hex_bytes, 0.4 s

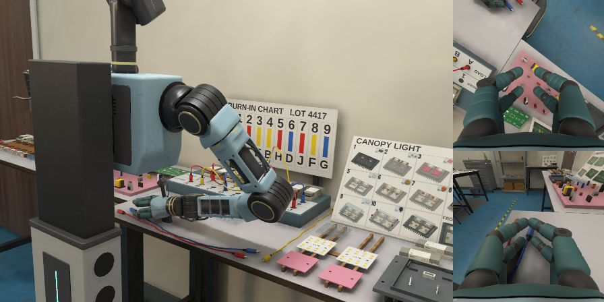R -269 478 1274, -85 22 48, 49 0 87, 0, tips 19 -7 131, 19 7 132, -19 12 132, -19 -13 133. L -361 271 1507, 0 98 -22, -100 0 1, 16, tips 19 16 131, 19 -16 131, -19 -16 131, -19 16 131. Base. Camera 504, 1 22 98, 100 -3 0

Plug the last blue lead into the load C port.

8C88017F7800800800FF58008267FA8007D77FC8007F480280084B7FB7F7802803800800800DBA800800800800800800800800800800800800800800800
